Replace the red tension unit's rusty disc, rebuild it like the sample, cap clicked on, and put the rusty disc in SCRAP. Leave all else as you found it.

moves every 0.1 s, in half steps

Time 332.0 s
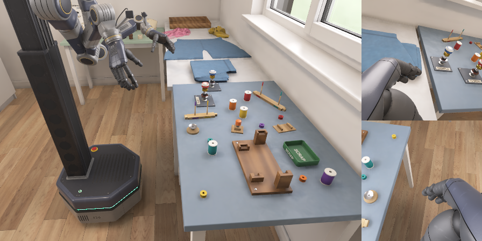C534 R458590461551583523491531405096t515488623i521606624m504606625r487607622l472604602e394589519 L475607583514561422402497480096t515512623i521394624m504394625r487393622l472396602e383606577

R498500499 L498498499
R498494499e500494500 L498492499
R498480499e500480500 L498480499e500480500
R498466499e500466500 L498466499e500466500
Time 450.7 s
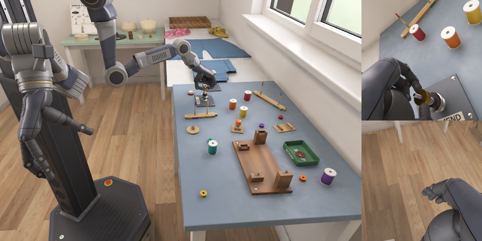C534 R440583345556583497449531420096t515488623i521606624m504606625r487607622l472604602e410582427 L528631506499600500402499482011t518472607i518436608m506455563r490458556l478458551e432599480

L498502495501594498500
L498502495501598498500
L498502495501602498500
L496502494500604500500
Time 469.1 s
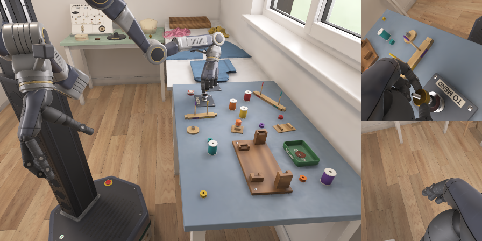C534 R440583345556583497449531420096t515488623i521606624m504606625r487607622l472604602e410582427 L529632505500600500522500597011t517472607i518435608m506456563r490457556l478458551e471582501

L498498499500410500500t500503500i500497500
L497500501500392500500t500503500
L497500501501390498500
L497498501501390498500i500498500m500500501
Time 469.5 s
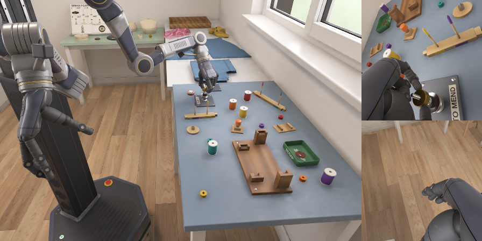C534 R440583345556583497449531420096t515488623i521606624m504606625r487607622l472604602e410582427 L529632505500600500445500584016t517475607i518433608m506456563r490457556l478458551e456592492

L497498501500390500500t500499500i499499500m500501505r500501502l500500503
L497498501500392500500t500499499m500502507r500502506l501502505
L495498502501396498500m500501507r500501504l501503504
L496498500501404498500m500499506r501503504l501502504
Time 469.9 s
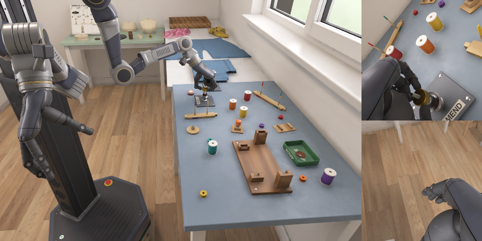C534 R440583345556583497449531420096t515488623i521606624m504606625r487607622l472604602e410582427 L528632506500600500402500519015t517474606i517432608m506457571r490459561l479461556e437598483

L496498498500410500500m500499504r500502503l500501504
L499498497500412500500r500501503l500500503
L498500499500412500500
L496500498500410500500r500500502
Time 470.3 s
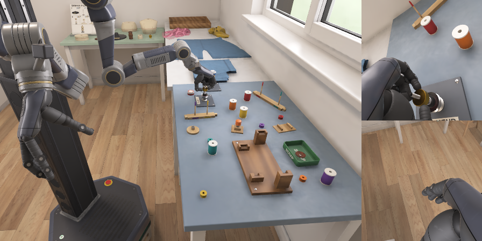C534 R440583345556583497449531420096t515488623i521606624m504606625r487607622l472604602e410582427 L528632506499600500411499454015t517474606i517432608m506457574r490461564l478461559e429598482

L496500500500406500500r500499502
L498498499501402498500m500500501
L498498499500396500500
L496498498500392500500
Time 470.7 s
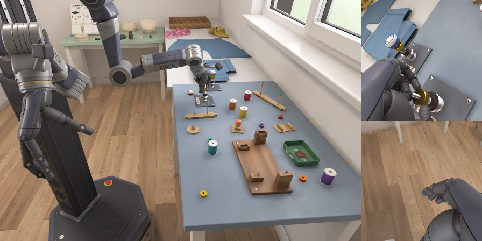C534 R440583345556583497449531420096t515488623i521606624m504606625r487607622l472604602e410582427 L528632506500600499467500406015t517474606i517432608m506457574r490460566l478461559e438598480

L496498498502390501500
L498498499499388502500
L498498499499388502500
L496498498499392502500
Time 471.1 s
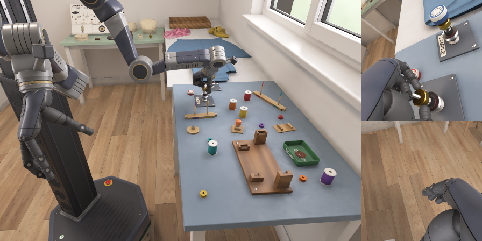C534 R440583345556583497449531420096t515488623i521606624m504606625r487607622l472604602e410582427 L528632505500600500548500412015t517474606i517432608m506457574r490460566l478461559e460590474

L497498496499424502500
L497496496500468500500
hold
L496498500
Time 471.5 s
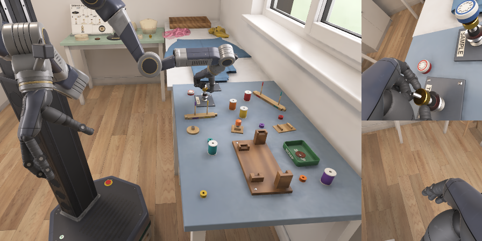C534 R440583345556583497449531420096t515488623i521606624m504606625r487607622l472604602e410582427 L527632505500600500567500426015t517474606i517432608m506457575r490460566l478461559e469585472

Lt500499500i500502499
L498500499500502500500t500495500i501506499
L500500500500508500500i501505500
L499498502500540500500t500498500i500499500
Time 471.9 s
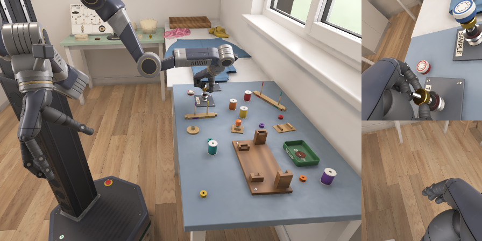C534 R440583345556583497449531420096t515488623i521606624m504606625r487607622l472604602e410582427 L528632505500600500563500422011t517472607i517434608m506457574r490460566l478461559e468586472

L496498503498580499500t500498499i500503498m500500499r500500499
L496500503500602500500t500494497i501508496m500500497r500500497l501499498
L497500501500608500500t501490495i502512494
L497498501500610500500i502510496m500500497r500500497l501499497
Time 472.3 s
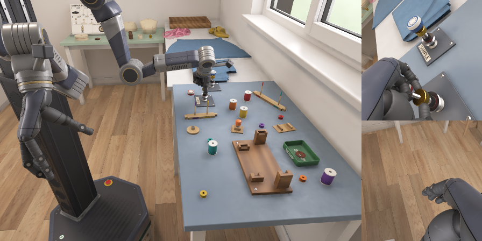C534 R440583345556583497449531420096t515488623i521606624m504606625r487607622l472604602e410582427 L528632506500600500491500400011t518471606i518435607m507457572r490460563l479460557e450595476

L499498502500610500500t501489495i502511495m500500497r500500497
L500498500500606500500m500500497l500500498
L500498500501602498500m500500497r500500497l500500498
L500498500499596497500m500500497l500500498
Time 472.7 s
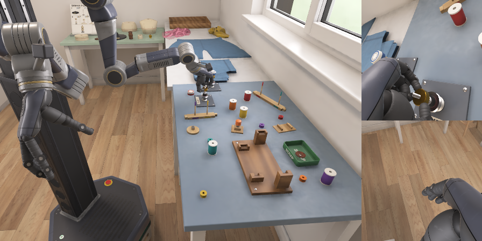C534 R440583345556583497449531420096t515488623i521606624m504606625r487607622l472604602e410582427 L528632506500600500423500437010t518471606i518435607m507456568r490460560l479460554e432598481

L500498500500592500500
L500498500500588500500m500500497r500499497l500499498
L501498498501588498500
L501498498501588498500
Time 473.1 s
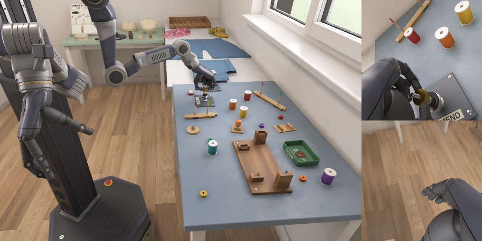C534 R440583345556583497449531420096t515488623i521606624m504606625r487607622l472604602e410582427 L528632506500600500400500498010t518471606i518435607m507456565r490459557l478459552e431598482

L499498497500594500500t500489495m500499498r500499499l500499498e553496520
L500498496500602500500
L500498496500608500500
L500498496498610499500r499499499
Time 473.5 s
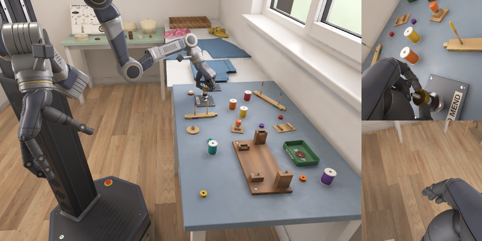C534 R440583345556583497449531420096t515488623i521606624m504606625r487607622l472604602e410582427 L528632506500600500427500569011t518471606i518435607m507455563r490458556l478458551e445596487

L500498496498610499500
L500498496500610500500
L498498495500610500500
L498498495500610500500
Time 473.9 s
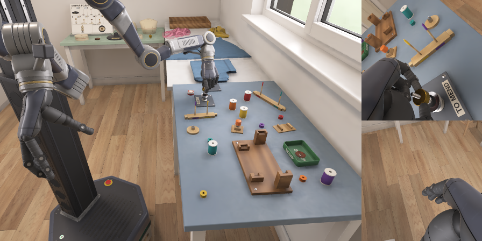C534 R440583345556583497449531420096t515488623i521606624m504606625r487607622l472604602e410582427 L529632505500600500502500600011t518471606i518435607m507455563r490458556l478458550e463588499

L497498496500586500500
L497498496500542500500
hold
Lt499490496i502511496r500499500
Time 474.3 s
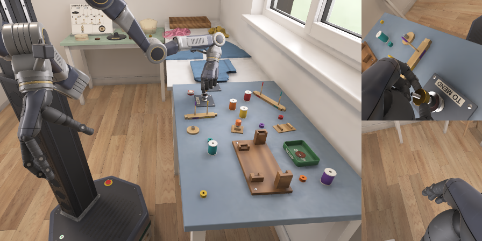C534 R440583345556583497449531420096t515488623i521606624m504606625r487607622l472604602e410582427 L529632505500600499530501595011t518471606i518435608m507455563r490458556l478458550e471582502

Lt499489495i502512495
Lt500494498i501506498
L497498496500496500500t501500500i500500499r500501500
L499498497501472498500t500502500i500498500
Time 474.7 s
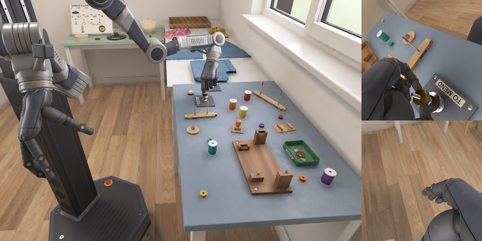C534 R440583345556583497449531420096t515488623i521606624m504606625r487607622l472604602e410582427 L529632505500600499526501596012t518472607i518435608m507455563r490458556l478458550e471582502

L498500499502430501500t500502500i500497500
L496500500502400501500
L496498500500390500500
L496498500500388500500t500500499
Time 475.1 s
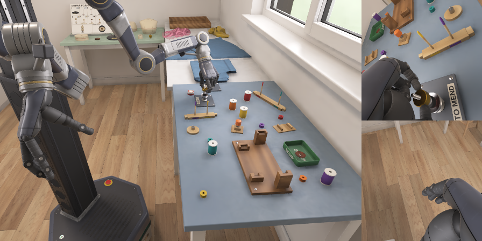C534 R440583345556583497449531420096t515488623i521606624m504606625r487607622l472604602e410582427 L529632505500600500455500589015t518474607i518433608m507455563r490458556l478458550e458591495

L496498503500390500500
L497500501501390498500t500500499
L496500500503390499500
L496498500501396498500
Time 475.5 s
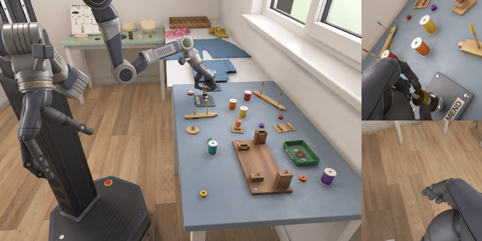C534 R440583345556583497449531420096t515488623i521606624m504606625r487607622l472604602e410582427 L528633506499600500404499527015t518474606i518433608m507455563r490458556l478458550e439598484

L497496501501404498500m500501503r500501502l500502502
L497498501500410500500m500501507r500501503l500501503
L498500499500412500500m500501507r500501503l501502506
L497498496500412500500t499500501m500500506r500501506l501500504
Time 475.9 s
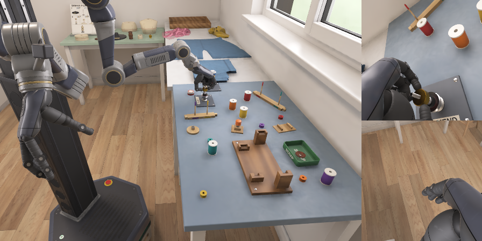C534 R440583345556583497449531420096t515488623i521606624m504606625r487607622l472604602e410582427 L528633506499600500408499460014t518474606i518433608m507457570r490459559l478460555e429599482

L496498498500408500500m500500504l500500502
L498498499501404498500m500500503r500500504l500500502
L498500499500400500500r500500502
L496500498500394500500r500500502
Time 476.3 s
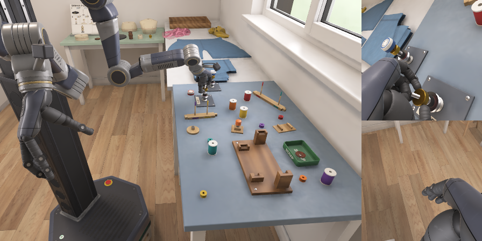C534 R440583345556583497449531420096t515488623i521606624m504606625r487607622l472604602e410582427 L528633506500600499450500414014t517474607i518433608m507457573r490460564l478460557e437598481

L496498500502390501500m500500501l500500501
L496498498501388503500r500500501
L496498498499388502500r500500501l501500501
L498498499499390502500
